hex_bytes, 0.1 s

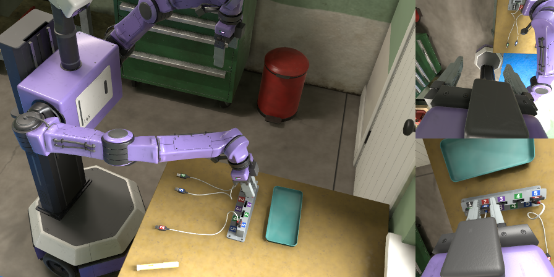R 217 1337 1017, 36 93 -10, -27 0 -96, 25. L 113 983 1261, 0 100 0, -43 0 -90, 94. Camera 1407, 4 73 68, 100 -6 0

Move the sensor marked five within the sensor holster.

81E80B7A2800800800FFF800800800800800800000
